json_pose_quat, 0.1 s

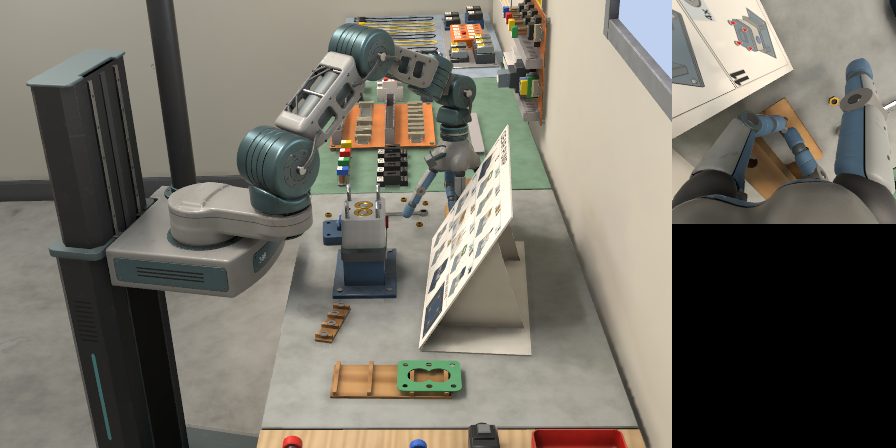R 483 352 847, 3 -10 -99, -39 91 -11, 5, tips 0 -11 157, 106 0 152, 0 13 157, -103 0 153. Base. Camera 767 -1436 1713, -27 86 -44, 96 27 -5
{"arm": {"position": [0.483, 0.352, 0.847], "rotation": [0.006, -0.200, 0.978, -0.055], "gripper": 0.005, "thumb": [0.000, -0.011, 0.157], "index": [0.106, 0.000, 0.152], "middle": [0.000, 0.013, 0.157], "ring": [-0.103, 0.000, 0.153]}, "base": [0.000, 0.000, 0.000]}

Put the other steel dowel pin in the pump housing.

{"arm": {"position": [0.479, 0.352, 0.874], "gripper": 0.000, "thumb": [0.000, -0.003, 0.154], "index": [0.105, 0.000, 0.152], "middle": [0.000, 0.000, 0.150], "ring": [-0.098, 0.000, 0.156]}}
